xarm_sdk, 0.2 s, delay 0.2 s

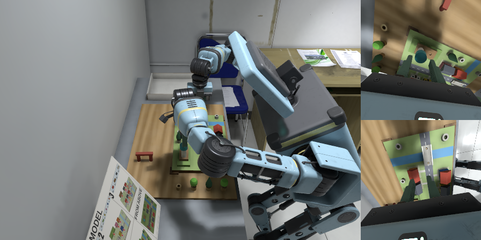R 435 -252 162, 0 0 -100, -100 -5 0, 30. L 503 -30 146, 0 0 -100, 17 -98 0, 43. Base. Camera 481 906 952, 3 -80 -60, -100 -3 -1
right.set_servo_cartesian([435.4, -252.4, 161.5, -179.8, -0.3, -87.4])
right.set_gripper_position(232)
left.set_servo_cartesian([502.9, -29.9, 145.7, 180.0, -0.2, 10.1])
left.set_gripper_position(336)
base.move(0.0, 0.0, 0.0)

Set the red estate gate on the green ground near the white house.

right.set_servo_cartesian([501.2, -194.9, 160.0, -179.8, -3.5, -62.5])
left.set_servo_cartesian([516.8, 17.2, 152.3, 180.0, -0.1, 10.1])
base.move(0.0, -0.2, 0.0)
